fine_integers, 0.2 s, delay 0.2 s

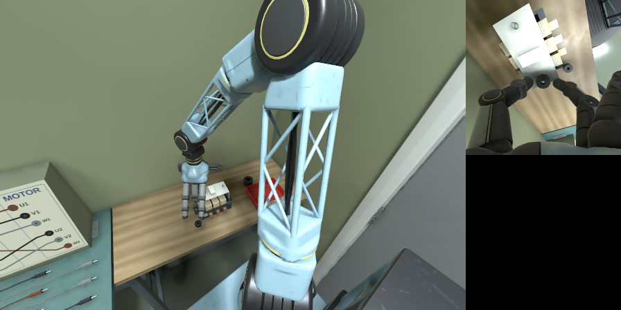R 519 -46 976, -1 2 -100, -78 62 2, 38, tips 0 -32 175, 30 125 157, 0 29 178, -30 125 157. Camera 8 154 1647, 61 -44 -66, -59 -81 0
51925,-4556,97552,-13636,28281,284,3821,0,-3210,17537,3034,12484,15691,0,2941,17814,-3034,12491,15655

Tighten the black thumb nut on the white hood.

51987,-4480,97341,-23034,21376,173,3828,0,-3222,17530,3034,12400,15707,0,2929,17820,-3034,12496,15648
